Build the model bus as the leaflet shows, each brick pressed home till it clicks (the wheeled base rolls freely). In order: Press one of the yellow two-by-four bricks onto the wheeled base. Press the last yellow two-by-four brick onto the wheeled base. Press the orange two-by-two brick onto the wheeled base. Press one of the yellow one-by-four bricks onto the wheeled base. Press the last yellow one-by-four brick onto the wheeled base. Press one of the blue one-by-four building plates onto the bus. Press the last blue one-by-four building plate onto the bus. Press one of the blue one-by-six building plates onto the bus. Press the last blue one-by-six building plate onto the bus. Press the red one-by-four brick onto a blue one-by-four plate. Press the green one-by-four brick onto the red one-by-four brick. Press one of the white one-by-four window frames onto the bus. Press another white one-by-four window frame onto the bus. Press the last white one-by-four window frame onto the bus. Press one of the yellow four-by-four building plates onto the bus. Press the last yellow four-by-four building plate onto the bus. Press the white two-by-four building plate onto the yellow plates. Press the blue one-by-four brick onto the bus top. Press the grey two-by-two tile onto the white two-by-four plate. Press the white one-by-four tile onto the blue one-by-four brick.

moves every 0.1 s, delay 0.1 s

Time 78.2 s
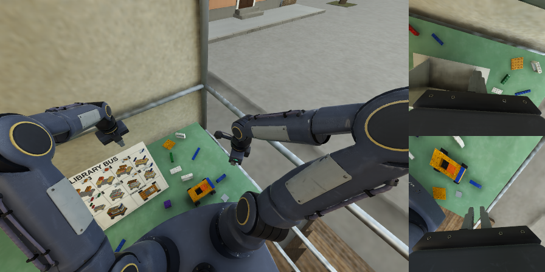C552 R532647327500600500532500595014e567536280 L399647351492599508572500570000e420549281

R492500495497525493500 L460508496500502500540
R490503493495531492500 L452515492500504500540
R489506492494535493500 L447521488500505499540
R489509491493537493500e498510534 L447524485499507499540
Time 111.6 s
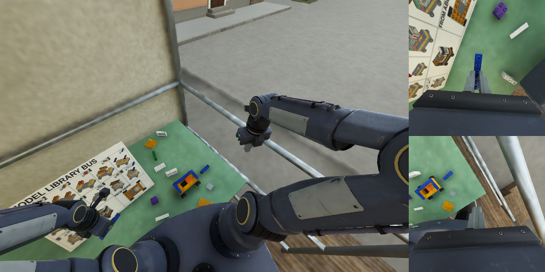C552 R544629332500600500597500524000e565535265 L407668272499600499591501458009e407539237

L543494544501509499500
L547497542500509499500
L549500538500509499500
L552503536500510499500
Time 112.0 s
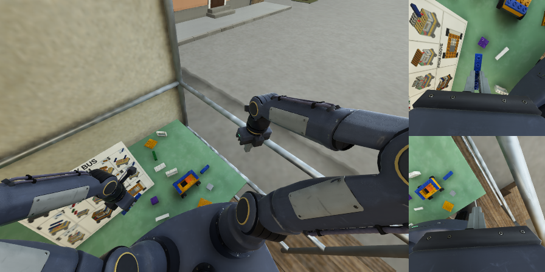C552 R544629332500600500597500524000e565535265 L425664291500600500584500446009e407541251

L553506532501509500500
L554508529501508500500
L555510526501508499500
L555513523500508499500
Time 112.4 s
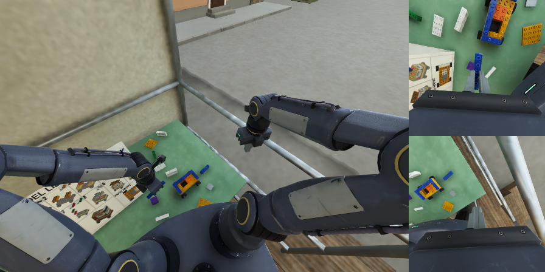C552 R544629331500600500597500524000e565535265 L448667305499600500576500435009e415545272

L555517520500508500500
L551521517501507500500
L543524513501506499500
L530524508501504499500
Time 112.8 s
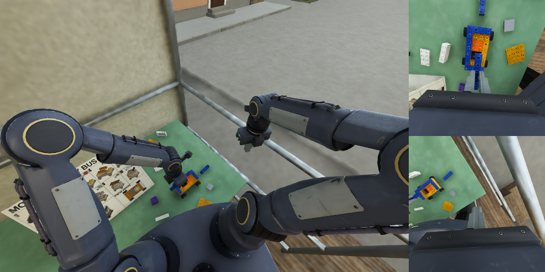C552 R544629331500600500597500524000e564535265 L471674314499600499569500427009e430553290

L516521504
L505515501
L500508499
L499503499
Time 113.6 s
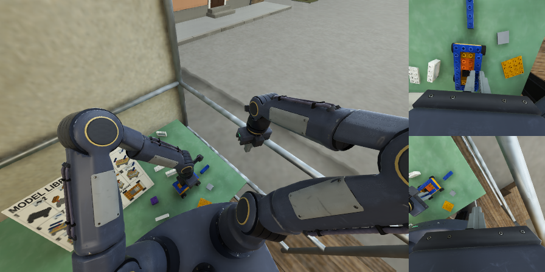C552 R544629331500600500597500524000e564535265 L479684316500600500565500424009e440560299

hold
hold
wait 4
L499502500
L498505500
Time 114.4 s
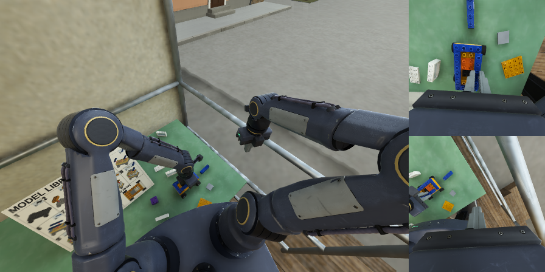C552 R544629331500600500597500524000e564535265 L479684316500600500566500425009e440560298

L499504500500499500500
L499502499
L499501499
L499501499
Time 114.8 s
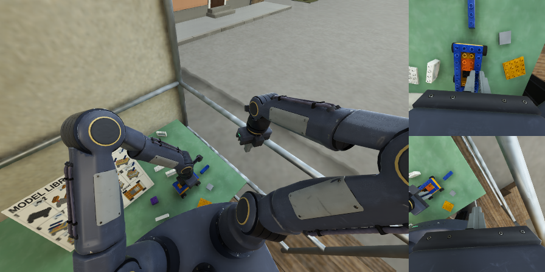C552 R544629331500600500597500524000e564535265 L479686317500600500566500425009e440561299

L500501499
L500501499
L500502499
L500502499
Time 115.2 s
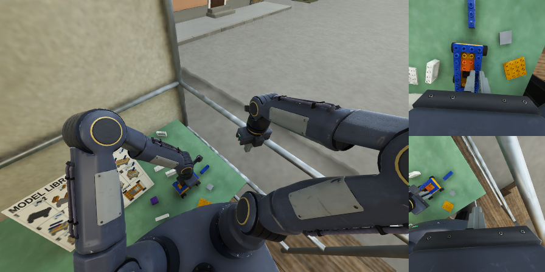C552 R544629331500600500597500524000e564535265 L479686317500600500566500425009e441561300

L499503498
L498505498
L498507498499500500500
L498509498
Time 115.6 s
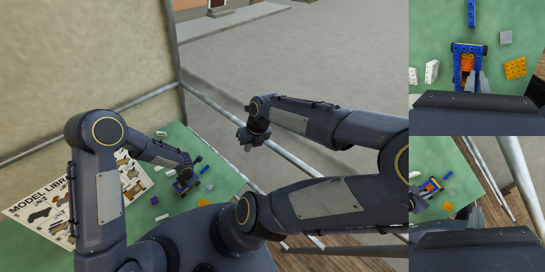C552 R544629332500600500597500524000e564535265 L479687317500600500566500425009e441562300

L498508498e501507505
L498506498500500501500e501505504
hold
hold
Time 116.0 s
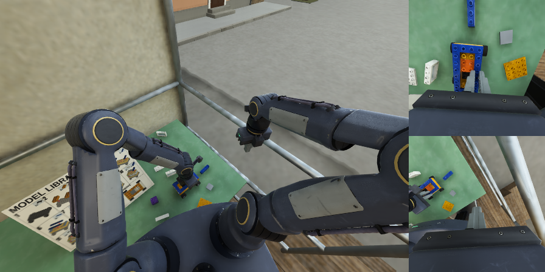C552 R544629332500600500597500524000e564535265 L479688317500600500566500425009e440563301

hold
L499503498500500500500
L500500499500500500510
L500499500500500500505
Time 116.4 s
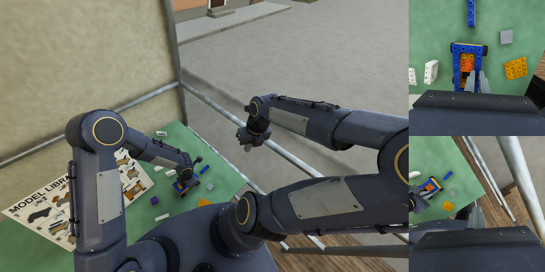C552 R544629331500600500597500524000e564535265 L479688317500600500566500425009e440563301

hold
hold
hold
hold
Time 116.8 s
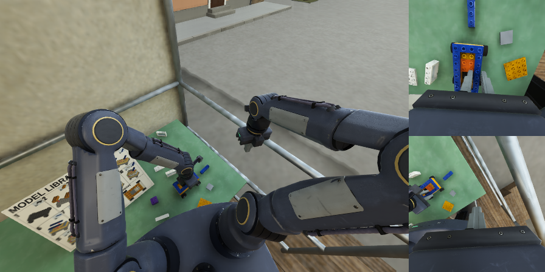C552 R544629331500600500597500524000e564535265 L479688317500600500566500425014e440563301

hold
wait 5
L499490498
L499479498
L499472499
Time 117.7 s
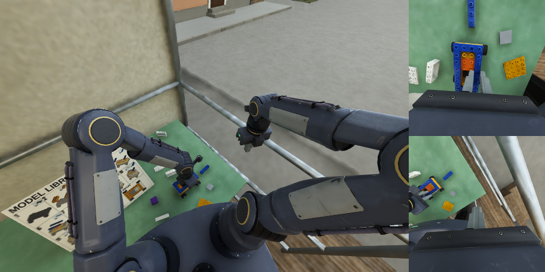C552 R544629331500600500597500524000e564535265 L479685316500600500566500425014e440562300

L500471499
L500479499
L500489499
hold
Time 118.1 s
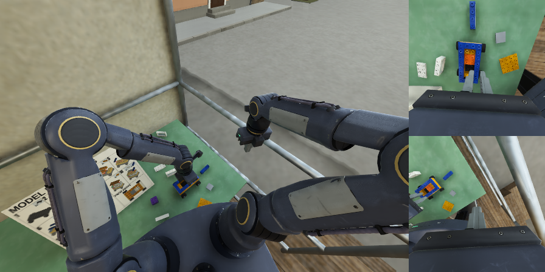C552 R544629331500600500597500524000e564535265 L479675317500600500566500425014e435556294

hold
hold
B500502502
L499499499 B501509508
B502519518
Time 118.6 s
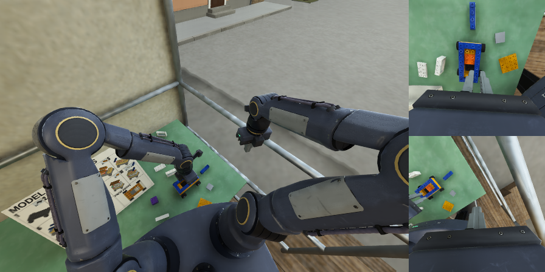C552 R543629331500600500597500524000e564535265 L479675317500600500566500425014e434556294

B502528527
B502538537
B503547545
B503554552
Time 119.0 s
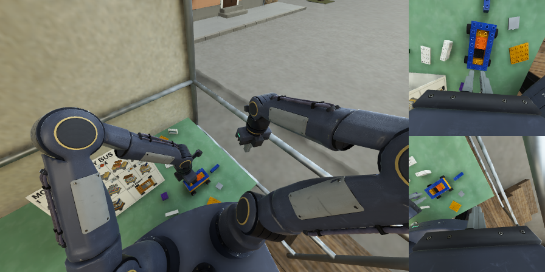C552 R543629331500600500597500524000e564535265 L478674316499600500566500425014e433555293

B503559557
B503565563
B503568566
B503571569
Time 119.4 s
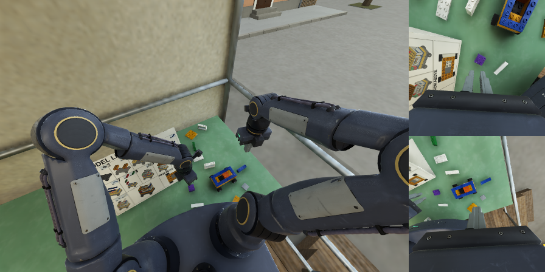C552 R543629331500600500597500524000e564535265 L478674316500600500566500425014e434555293

B503572570
B503571568
B503568566
B503563562
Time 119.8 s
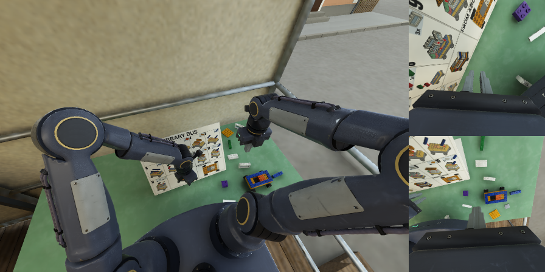C552 R544629331500600500597500524000e565535264 L479674316500600500566500425014e435555293

B503557556
B503551549
B503545543
L500500499 B503535534
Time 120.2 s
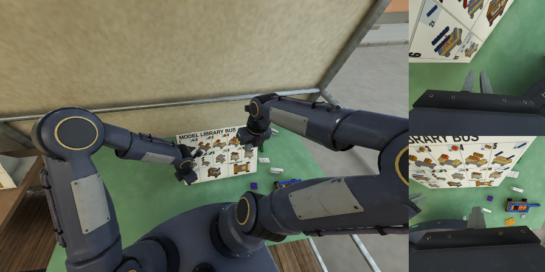C552 R544629331500600500597500524000e565535265 L479674316500600500566500425014e435555293

B502525525
B501516516
hold
hold
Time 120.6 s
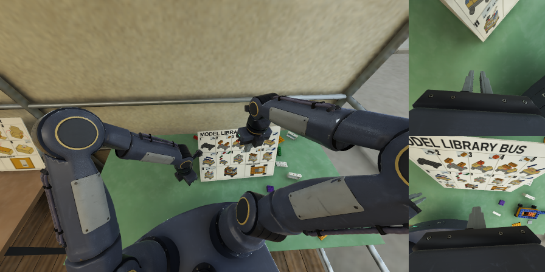C552 R544629331501600500597499524000e565535265 L479675317500600500566500425014e435555294

hold
hold
hold
R497491510500501500500
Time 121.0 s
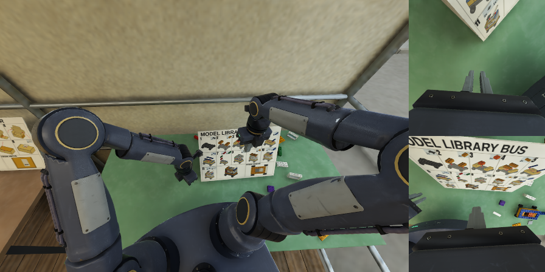C552 R544629331500600500597500524000e564535265 L479675317500600500566500425014e434555294

R493484523500503500528
R484483539499508500500
R475487549499513500500
R469494553498521500500
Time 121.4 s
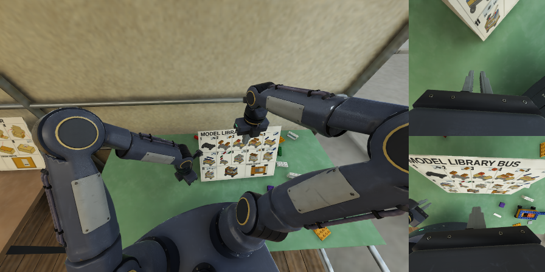C552 R540624341500600499598500518001e566535274 L479675317500600500566500425014e435556294

R464500553497527500500
R462507549497533500500
R461512545497538500500
R464516538497539501500
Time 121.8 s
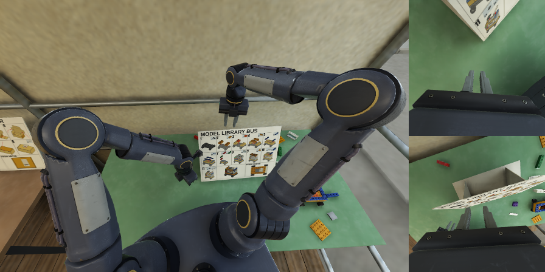C552 R526624364499600494598500480028e564542302 L479675316500600500566500425014e435555293

R465518533498540502500
R468521527498541503500
R470524523498541504500
R472527521499541504500
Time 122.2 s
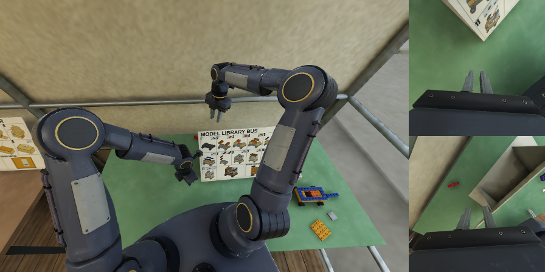C552 R511632378493599492571499430028e555550319 L479675316500600500566500425014e435555293

R474530519500540504500
R476535517500541504500e486515518
R478540515500540504500
R480547515501539504500
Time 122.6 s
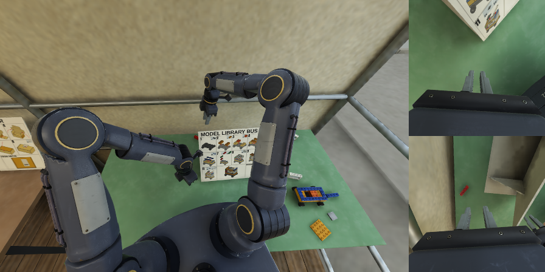C552 R500645387484599496519500402028e548556328 L479675316500600500566500425014e435555293

R481555516502538504500
R485558516502532504500
R489560515502525503500
R494558514502517502500
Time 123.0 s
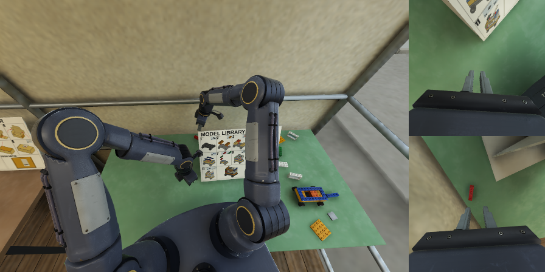C552 R492667394479598507467500406028e539565336 L479674316500600500566500425014e435555293

R497551513502510501500
R499540509501505501500e494531516
R500527506e499523511
R501514502e500513506
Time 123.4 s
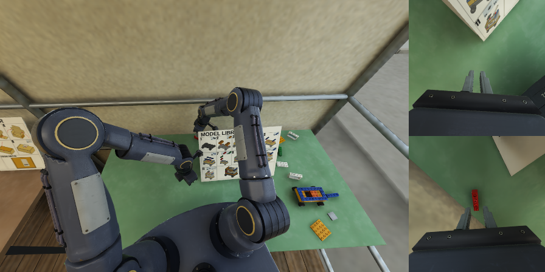C552 R490689400479597511451500413028e532579344 L479675316500600500566500425014e435555293

R501504500e499505502
Re500501500
hold
R500500499
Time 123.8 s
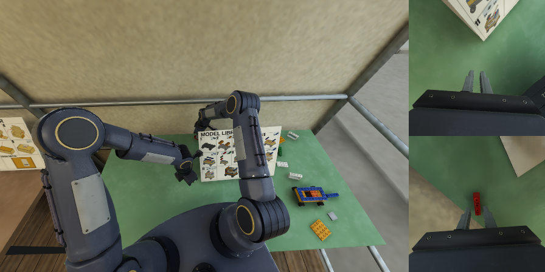C552 R490693401479597512451500413028e532582345 L479674316500600500566500425014e435555293

R498506499500501500500
R497513499
R498514499
R500510499
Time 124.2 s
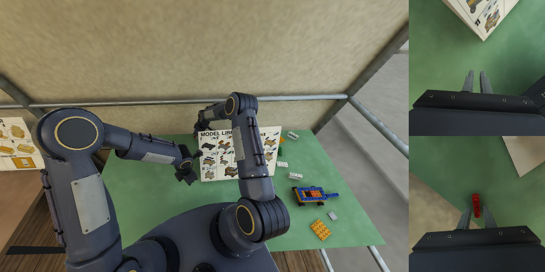C552 R489697401479597512450500413028e531584346 L479674316500600500566500425014e435555293

R500505499
hold
hold
R500498499501500500472
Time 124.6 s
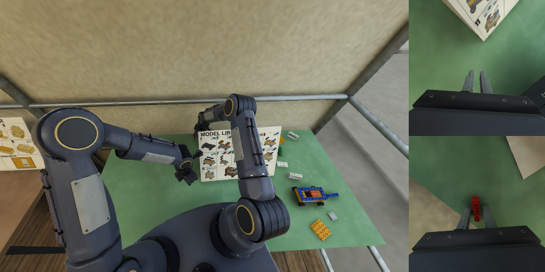C552 R489699401479597512450500413028e531586347 L479674316500600500566500425014e435555293

hold
hold
hold
hold
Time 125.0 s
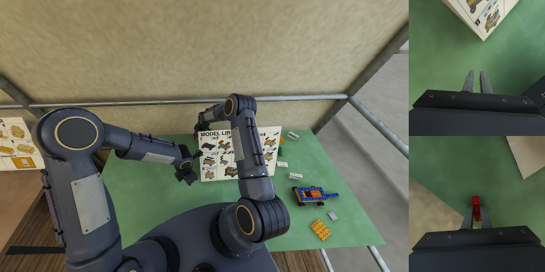C552 R489699401479597513450500413015e531586347 L479674316500600500566500425014e435555293

hold
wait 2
R500477499
R500455499
R500442499e508466485
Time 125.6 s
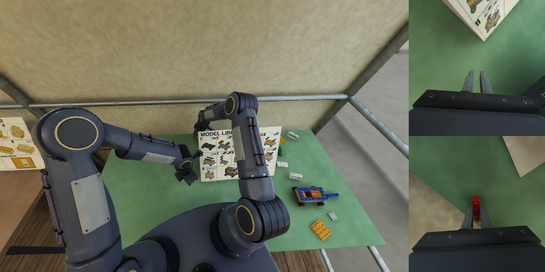C552 R489693401479597513450501413014e531583346 L479674316500600500566500425014e435555293

R500440497e510467483
R502439496499498499500
R504436495499495499500
R506436491499492499500
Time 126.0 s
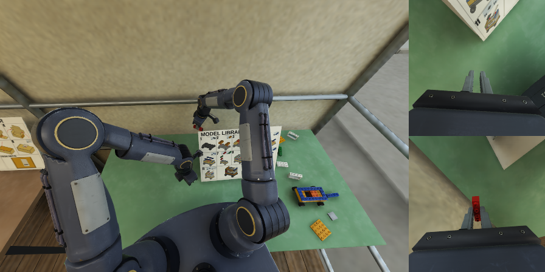C552 R490668400479597512452501412014e535568338 L479674316500600500566500425014e435555293

R508438488499489499500
R512441484499485499500
R516442481499481498500
R522445474499475497500
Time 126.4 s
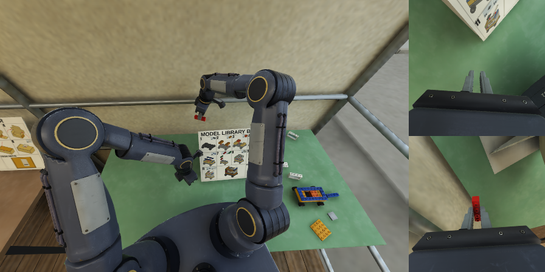C552 R494642395479597507469501405014e541556328 L479674316500600500566500425014e435555293

R527451470499470497500e526483477
R531460466499466496500
R534468463500463496500
R534479461500461496500
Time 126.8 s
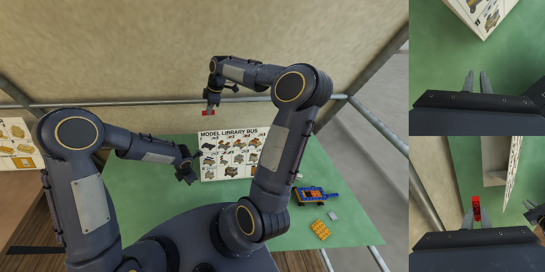C552 R506623382482598499513501401014e551547317 L479674316500600500566500425014e435555293

R535487462501461496500
R536494462501461496500
R536499462502461496500
R536505463502461497500
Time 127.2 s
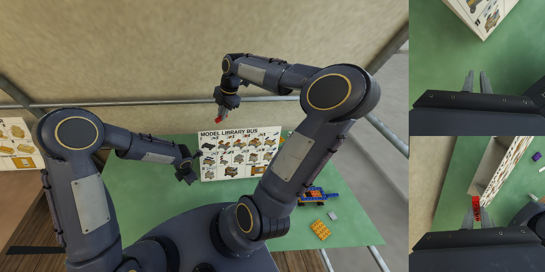C552 R521618366490599493564501423014e560542304 L479674316500600500566500425014e435555293

R535509463502461497500
R535513463503461497500
R533516464504462498500
R534522464504462499500
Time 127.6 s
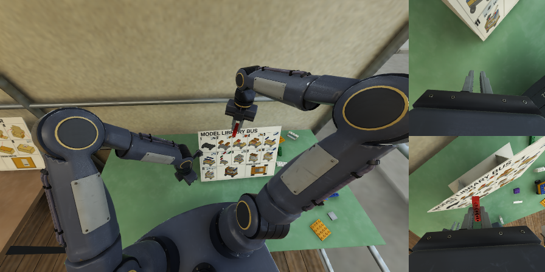C552 R536623351498600494595500470014e565537289 L479674316500600500566500425014e435555293

R533526465503462499500
R530530469503466500500
R524530474503472500500
R515526483502482500500
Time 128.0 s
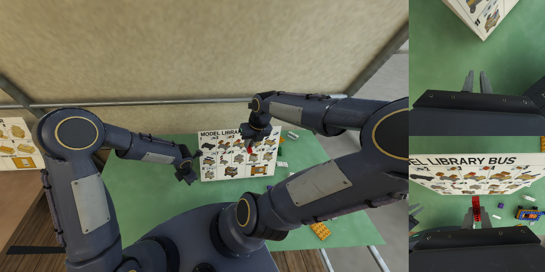C552 R549635338500600499598500521014e566535275 L479674317500600500566500425014e435555294

R507520491501490500500
R502511496
hold
hold
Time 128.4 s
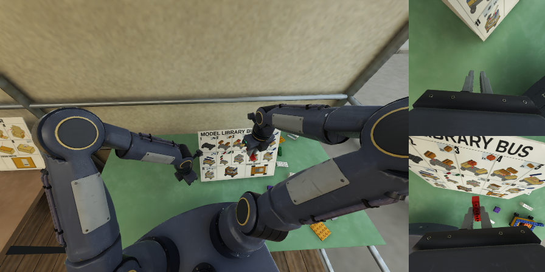C552 R552642335500600500594500534014e566535274 L479675317500600500566500425014e435555294

hold
hold
B497495498
B491487493
B484478487
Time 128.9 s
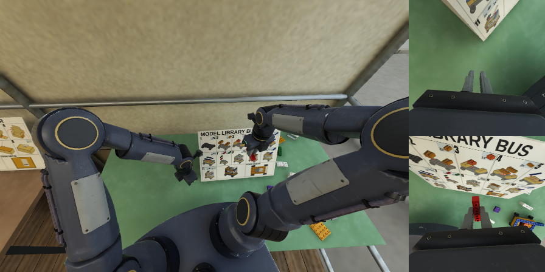C552 R552642335500600500594500533014e567535274 L479675316500600500566500425014e435555293

B478469482
B472461477
B467454473
B464451471
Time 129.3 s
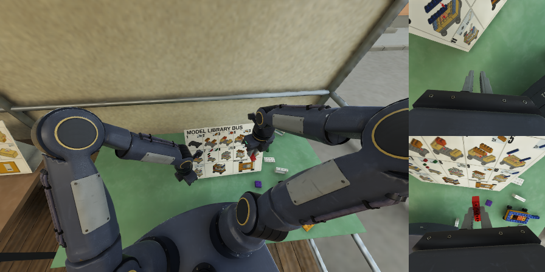C552 R553642334500600500594500533014e567535273 L479674316500600500566500425014e436555293

B462447468
B460445467
B459444467
B461447469
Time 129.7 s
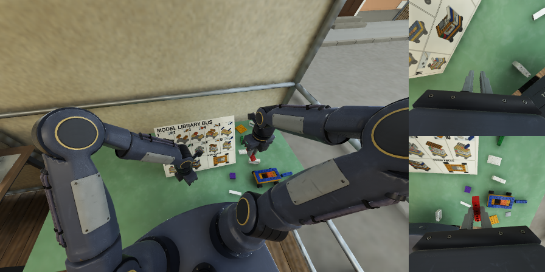C552 R552642334500600500594500533014e566535274 L479674316500600500566500425014e435555293

B463449469
B467455473
B472461477
B477468481
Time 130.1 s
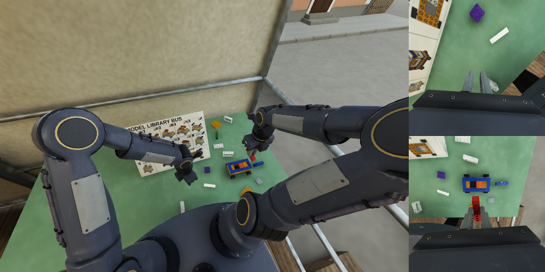C552 R552642335500600500594500533014e565535274 L478674317499600500566500425014e434555294

B484477486
B490486492
hold
hold
